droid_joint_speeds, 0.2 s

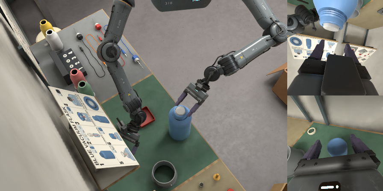R joints 67 28 -120 57 -11 -53 -39, 704 -371 98, 76 -47 -45, -52 -85 0, 94. L joints 63 33 -77 101 -27 -23 -102, 590 -48 325, 55 -67 -50, 77 64 -1, 67. Torso joints 499. Camera 1210 -149 1627, -48 -6 -88, 5 100 -9

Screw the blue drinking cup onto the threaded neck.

[-0.15, -0.14, -0.03, -0.31, 0.10, 0.12, 0.01, 0.00, 0.00, 0.00, 0.00, 0.00, 0.00, 0.00, 0.00, 0.28, 0.000]
